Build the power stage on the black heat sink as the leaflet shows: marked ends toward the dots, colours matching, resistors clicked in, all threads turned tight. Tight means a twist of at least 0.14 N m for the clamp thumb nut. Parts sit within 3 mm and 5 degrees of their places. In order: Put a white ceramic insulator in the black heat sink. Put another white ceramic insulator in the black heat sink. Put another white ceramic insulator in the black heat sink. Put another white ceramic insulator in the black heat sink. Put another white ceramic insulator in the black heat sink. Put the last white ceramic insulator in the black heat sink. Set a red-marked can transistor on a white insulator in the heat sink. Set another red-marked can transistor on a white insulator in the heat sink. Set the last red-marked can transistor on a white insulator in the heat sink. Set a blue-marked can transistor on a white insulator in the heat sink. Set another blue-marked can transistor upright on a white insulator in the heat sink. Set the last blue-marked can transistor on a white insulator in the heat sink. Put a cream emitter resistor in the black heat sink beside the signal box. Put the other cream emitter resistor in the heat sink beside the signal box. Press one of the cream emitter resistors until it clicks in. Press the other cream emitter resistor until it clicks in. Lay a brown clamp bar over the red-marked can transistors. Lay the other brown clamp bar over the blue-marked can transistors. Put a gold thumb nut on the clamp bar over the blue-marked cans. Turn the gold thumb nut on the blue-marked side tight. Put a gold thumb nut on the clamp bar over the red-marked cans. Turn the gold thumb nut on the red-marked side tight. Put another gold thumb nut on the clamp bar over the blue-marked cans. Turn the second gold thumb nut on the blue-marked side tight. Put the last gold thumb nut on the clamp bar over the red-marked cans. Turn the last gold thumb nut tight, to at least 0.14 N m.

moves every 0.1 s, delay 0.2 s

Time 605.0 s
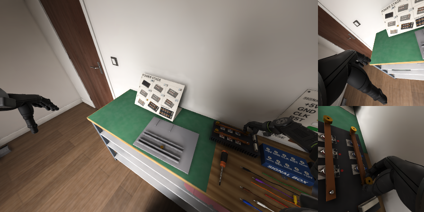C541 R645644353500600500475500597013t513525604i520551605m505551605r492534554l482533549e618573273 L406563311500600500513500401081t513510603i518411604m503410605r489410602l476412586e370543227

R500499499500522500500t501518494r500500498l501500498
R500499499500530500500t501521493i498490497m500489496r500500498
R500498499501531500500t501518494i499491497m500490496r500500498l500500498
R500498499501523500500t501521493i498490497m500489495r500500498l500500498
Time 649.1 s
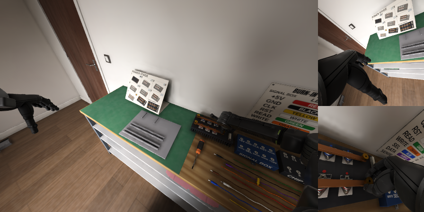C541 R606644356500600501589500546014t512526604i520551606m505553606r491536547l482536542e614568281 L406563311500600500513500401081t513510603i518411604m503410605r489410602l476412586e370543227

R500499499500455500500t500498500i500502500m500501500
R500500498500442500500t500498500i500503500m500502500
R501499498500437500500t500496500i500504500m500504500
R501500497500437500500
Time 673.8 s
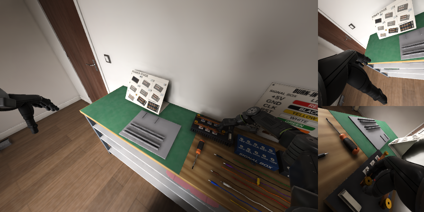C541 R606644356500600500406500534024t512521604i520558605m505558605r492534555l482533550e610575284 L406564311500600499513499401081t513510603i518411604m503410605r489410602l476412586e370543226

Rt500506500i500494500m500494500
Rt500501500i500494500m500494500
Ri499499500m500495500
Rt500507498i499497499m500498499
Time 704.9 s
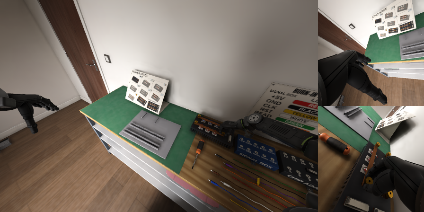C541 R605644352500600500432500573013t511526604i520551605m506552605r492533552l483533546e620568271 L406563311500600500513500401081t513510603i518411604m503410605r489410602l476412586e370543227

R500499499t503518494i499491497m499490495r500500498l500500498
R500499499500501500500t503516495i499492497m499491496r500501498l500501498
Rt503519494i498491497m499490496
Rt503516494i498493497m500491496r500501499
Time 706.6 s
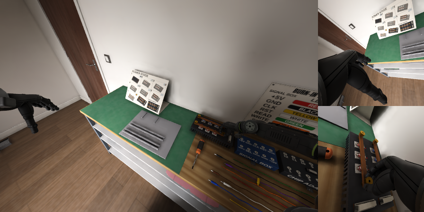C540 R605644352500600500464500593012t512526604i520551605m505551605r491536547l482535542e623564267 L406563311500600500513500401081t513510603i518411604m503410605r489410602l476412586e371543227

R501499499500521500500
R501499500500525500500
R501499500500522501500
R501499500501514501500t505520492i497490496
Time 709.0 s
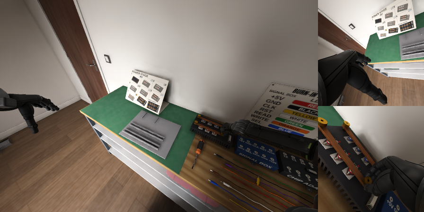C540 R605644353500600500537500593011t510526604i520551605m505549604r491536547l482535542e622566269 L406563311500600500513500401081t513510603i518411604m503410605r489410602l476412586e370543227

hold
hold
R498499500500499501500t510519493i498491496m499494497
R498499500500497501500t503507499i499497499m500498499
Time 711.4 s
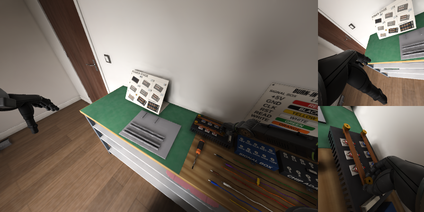C541 R604645352500600500496500600014t512526604i520552605m505552605r492534554l482533549e623564266 L406563311500600500513500401081t513510603i518411604m503410605r489410602l476412586e370543227

R500499499501520500500i498490497m499492497r500500498l501500498
R500499499501525500500t503518494r500500498
R500498500501522500500t504517494i498491497r500500498l500500498
hold
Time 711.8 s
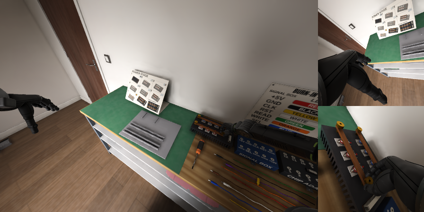C541 R605645352500600500515500599013t510526604i520551605m505552605r492534552l483533547e623564266 L406563311500600500513500401081t513510603i518411604m503410605r489410602l476412586e370543227

Rt507517494r500500498l500500498
R500499499500502500500t507520493i498491497m500491496r500500498l500500498
Rt508522492i498490496m500489495
Rt506525490i498489495m499488494r500501498l500501499
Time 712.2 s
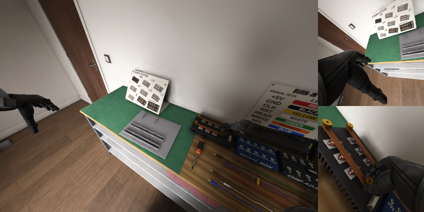C541 R604644352500600500527500596013t511526604i520550605m505552605r492533549l482533545e622565267 L406563311500600500513500401081t513510603i518411604m503410605r489410602l476412586e370543227

R501499499500501500500t503523490m499488494
R501499499500508500500i498489496l500501499
R502498499500515500500r500501499
R502498499500520500500
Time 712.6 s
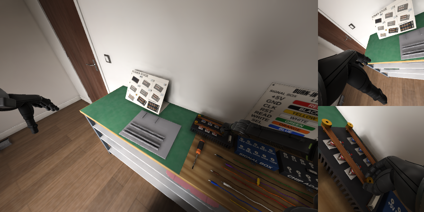C541 R604645352500600500530500596011t514527604i521550605m505552605r492534548l482534543e622565267 L406564311500600500513500401081t513510603i518411604m503410605r489410602l476412586e371543227

R502499499500521500500e496502509
R502499498501516500500
hold
hold
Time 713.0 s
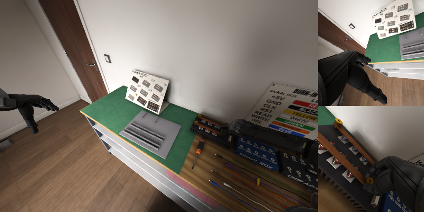C541 R605644352500600500549500587011t512527604i521548605m505553605r492535547l482534543e621566269 L406563311500600500513499401081t513510603i518411604m503410605r489410602l476412586e371543226

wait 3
Rt503512496i498495498m500493497
Rt500499500i500499500m500500501
R502498499i500501500m500501500
Rt500499500i500501500m500502500
R501499499t500499500i500502500m500502500
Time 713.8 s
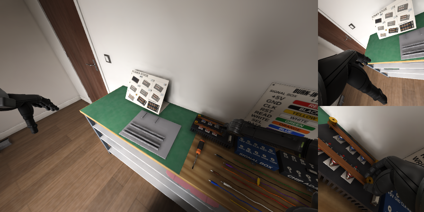C541 R605644352500600501552499585014t512526604i522550605m505554606r492535547l482534543e621566270 L406563311500600500513500401081t513510603i518411604m503410605r489410602l476412586e371543227

Rt500498500i500502500m500503500
Rt500492500i499510500m500508500r500499503l500499503
Rt500486500i500517499m500513500
Rt501483500i499519499m500517500r500499506l500499505
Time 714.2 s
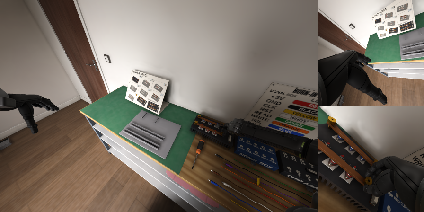C541 R605644352500600501552499585019t512523604i522553605m505556605r492535547l482534543e621566270 L406563311500600500513500401081t513510603i518411604m503410605r489410602l476412586e370543227

Rt501484500i499516500m501516500
Rm501509499r500499503l500500503
Rt500495500i499504500m500504499r500500502
Ri499501500m500501500r500500502l501500502
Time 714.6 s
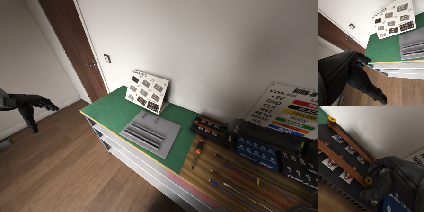C541 R605644352500600501552500585057t513505604i521574605m505575605r492534553l482533548e621566270 L406563311500600500513500401081t513510603i518411604m503410605r489410602l476412586e370543227

hold
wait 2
R500497499m500499500
R500492499
R499485497
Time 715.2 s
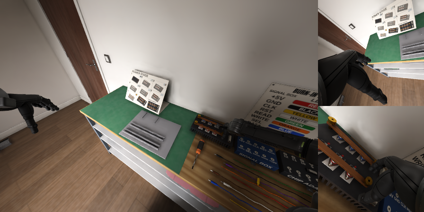C541 R605644352500600501552500585062t512502604i520576605m505577605r492534555l483533550e621566270 L406563311500600500513500401081t513510603i518411604m503410605r489410602l476412586e370543227

R497478495
R494470488
R488462479499500500500
R483456472
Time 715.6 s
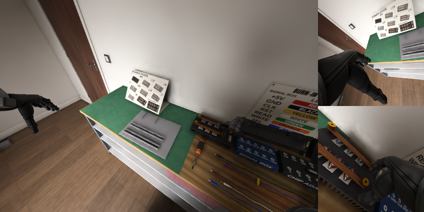C541 R604638351500600501552499585062t512502604i520576605m505576605r492534555l483533550e622563267 L406563311500600500513499401081t513510603i518411604m503410605r489410602l476412586e370543227

R481454469
R482458470
R485466475
R489476482
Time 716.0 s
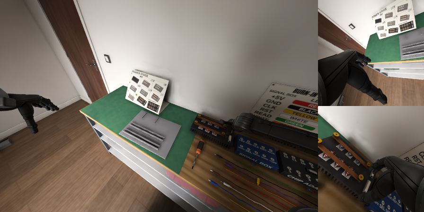C540 R598623342500600501552500585062t512502604i520576605m505576605r492534555l483533550e626557260 L406563311500600500513500401081t513510603i518411604m503410605r489410602l476412586e370543227

hold
hold
R499498498500500500500
hold
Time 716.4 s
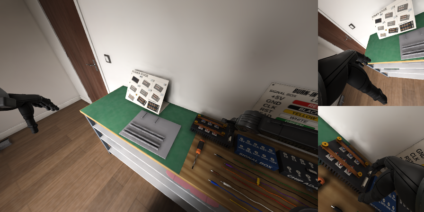C540 R596617338500600500552500585062t512502604i520576605m505576605r492534555l483533550e626555257 L406563311500600500513499401081t513510603i518411604m503410605r489410602l476412586e370543227

hold
R504507504500497500500t500504500i500497500m500497500
R507515511500494500500t500509500i500491500m500492500
R512526519500490500500t500513500i500488500m500488500
R515534524500487500500t500512500i500488500m500488500
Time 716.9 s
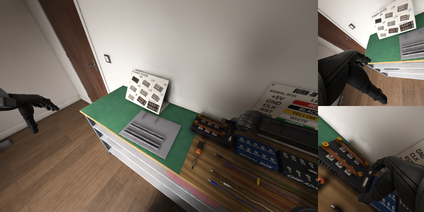C540 R596618338500600500551500586059t513504604i520575605m505575605r492534555l483533550e626556257 L406563311500600500513500401081t513510603i518411604m503410605r489410602l476412586e371543227

R518539526500486500500t500503500i500499500m500499500
R517539526501486500500t501511498i500495499m500495498r500500499l500500499
R514532520501489500500t500502500i500496500m500496500r499500500l499500500
R510524513501492500500t500503500l499500500
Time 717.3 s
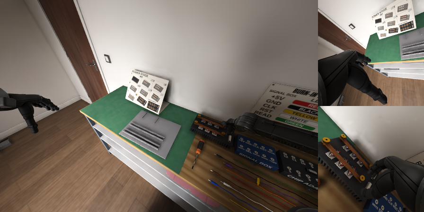C541 R601630347500600499538501593037t513515604i520565605m505565605r492534555l483533550e625560262 L406563311500600500513500401081t513510603i518411604m503410605r489410602l476412586e370543227

R506515507501495500500t500502500m500499500l500500501
R503509504t501515497i499493499m500494498r500501498l501500498
Rt500502500i500498500m500498500r501500500l501500500
R501502501t500496501i500501500m500500501r500500501
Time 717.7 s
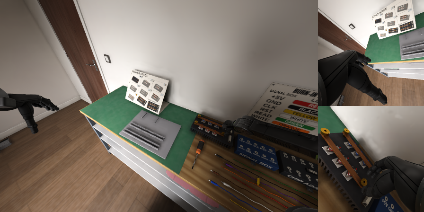C541 R604638351499600500529500596027t513520604i520560605m505560605r491534555l482533550e623562265 L406563311500600500513500401081t513510603i518411604m503410605r489410602l476412586e370543227

hold
hold
Rm500501500
hold
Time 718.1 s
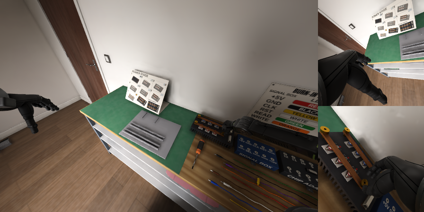C541 R604639352499600500529500596027t513519604i520559605m505559605r491534556l482533550e623563266 L406563311500600500513500401081t513510603i518411604m503410605r489410602l476412586e370543227

hold
R500503499t500503500i500499500m500499500
R501506500t501511498i500495499m500495499r500500498l500500499
R501510500t500504500i500498500m500498500r500500499l500500499
R500512500t499499500r501500500l500499500
R500511499t499495501i500502501r500500501l500500501
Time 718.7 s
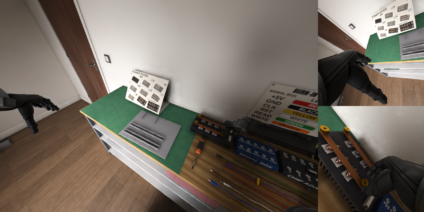C541 R605640352500600500529500596020t513525604i520557605m505557605r491534555l482533550e623564266 L406563311500600500513500401081t513510603i518411604m503410605r489410602l476412586e370543227

R500508499m500501500
hold
hold
hold
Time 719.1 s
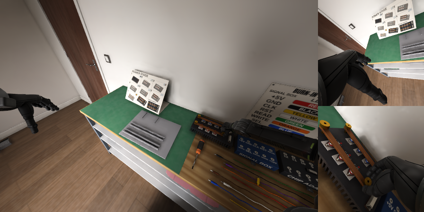C541 R605644352499600500529500596024t513521604i520558606m505558605r492534555l482533550e622565267 L406563311500600500513500401081t513510603i518411604m503410605r489410602l476412586e370543227

hold
R500500499500498499500
R500500499500495499500
R499500498499480500500
R499500497499466500500
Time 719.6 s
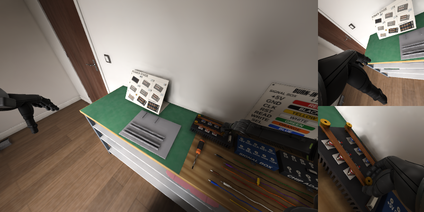C541 R605644352500600500527500596025t512521605i520558606m505558605r491534555l482533550e622565267 L406563311500600500513500401081t513510603i518411604m503410605r489410602l476412586e370543227

R500499499501469500500
R501498500502481500500
hold
hold
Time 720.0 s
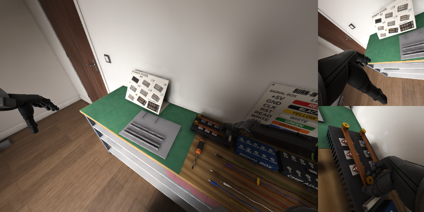C540 R604644352500600500495500600025t512521605i520558606m505558605r491534556l482533550e623564266 L406563311500600500513500401081t513510603i518411604m503410605r489410602l476412586e370543227

R500499499
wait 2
Rt500506500i500494500m500496500
hold
Ri500493500m500495500
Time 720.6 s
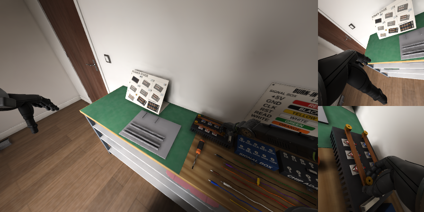C541 R605644352500600500493500600025t512521605i520558606m505558605r491534556l482533550e623564266 L406563311500600500513500401081t513510603i518411604m503410605r489410602l476412586e370543227

Ri500495499m500495500
Rt500500499i500498499m500495500
Rt501506498i499495498m500499499
Rt502516495i499491497m500495497r500500498l500500498
Rt502520494i498489497m500494497l501500498
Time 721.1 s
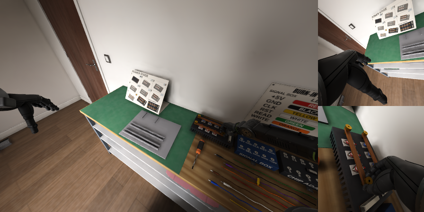C541 R605644352500600500493500600015t512525604i520552605m505553605r491534555l482533550e623564266 L406563311500600500513499401081t513510603i518411604m503410605r489410602l476412586e370543227

R500499499500504500500t502519494m500493497r500500497
R500499499500512500500l501501498
R500499499500520500500i498489496m499492496r500500498l501500498
R500499499500525500500t503519493i498488496r500500498
R500499499501523500500t504519493r500500498l500500498
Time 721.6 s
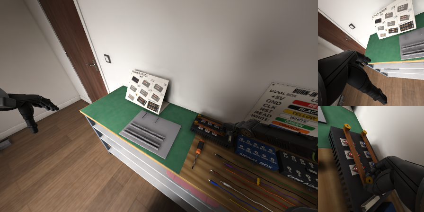C540 R605644352500600500501500600013t511527604i520552606m506553605r492534553l482533548e623564266 L406563311500600500513500401081t513510603i518411604m503410605r489410602l476412586e370543227

R500499499501515500500t505517494i498490496m500493497r500500498l500500498
Rt507517494r500500498
Rt508520493i498489496m500491496r500501498l500500498
Rt508522491i498488496m499490496r500501498
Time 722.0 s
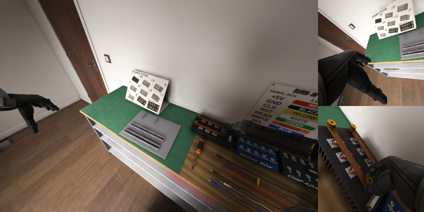C541 R605644352500600500524500597012t509527604i520551605m505553605r492533550l482533545e623565266 L406563311500600500513500401081t513510603i518411604m503410605r489410602l476412586e371543227

Rt509524490i497487495m499489495
R500499499500501500500r500501499l500501499
R500498499500507500500r500501499e499498504
R500499499500514500500t510524490
R500499499500519500500
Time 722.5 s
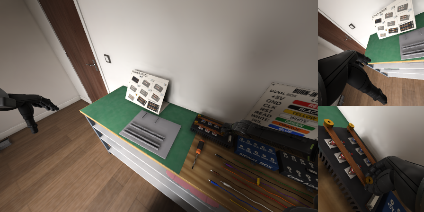C541 R605644352500600500525500597012t509527604i520551605m505552604r492535548l482534544e622565267 L406563311500600500513500401081t513510603i518411604m503410605r489410602l476412586e370543227

R500499499500521500500
R500498499500516500500
hold
Rt512524489r500501499l500501499
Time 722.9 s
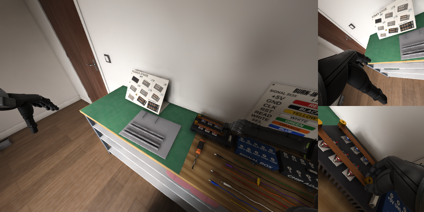C541 R605644352500600500544500590012t509527604i520551605m505553605r492535547l482534543e621565269 L406563311500600500513500401081t513510603i518411604m503410605r489410602l476412586e370543227

hold
hold
R499499500i497485494m500491496
R499499500500505500500
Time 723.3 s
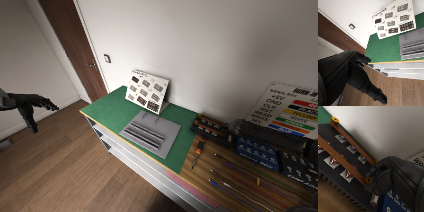C540 R605644352500600500549500587011t510528604i521552606m505551604r492536547l481535542e621566269 L406563311500600500513500401081t513510603i518411604m503410605r489410602l476412586e370543227

R498499500500514500500
R498499500500518500500
R498499500500514500500t513524490i496484494
hold
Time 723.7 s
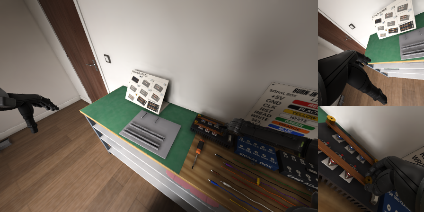C540 R604644352500600500558500581011t513528604i521551605m505551604r492536547l481535542e620567271 L406563311500600500513500401081t513510603i518411604m503410605r489410602l476412586e370543227

Rt505524490i496486495
hold
hold
R500499499500499500500t504519493i498488496m500492497
R500499499500496500500t502508498i499495499m500497499
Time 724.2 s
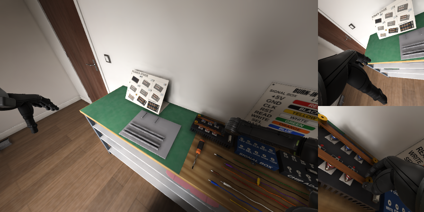C540 R604644352500600500563500578011t516528604i520551606m505552604r492536547l481535542e620567272 L406563311500600500513500401081t513510603i518411604m503410605r489410602l476412586e370543227

R500499499500481500500t501500500i500501500m500501500
R500500499500465500500t500499500
R500500499500453500500t500498500i500502500m500502500
R501500498500449500500i500502500m500502500
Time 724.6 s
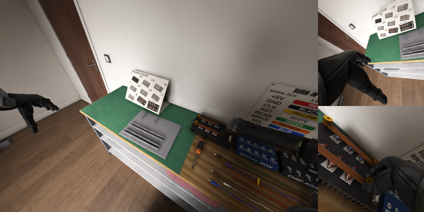C541 R604644352500600500548500588015t516526604i521552606m504554605r492536547l481535542e621566269 L406563311500600500513500401081t513510603i518411604m503410605r489410602l476412586e370543227

R502499499501454500500t500495500i500506500m500505500r500500501l500500501
R502498500502470500500t498495500i499506499m501506500r500499503l500499503
Rm501504500r500497504l501497503
R500498500501495500500t498499500i499501499m501500500r500498505l500499503
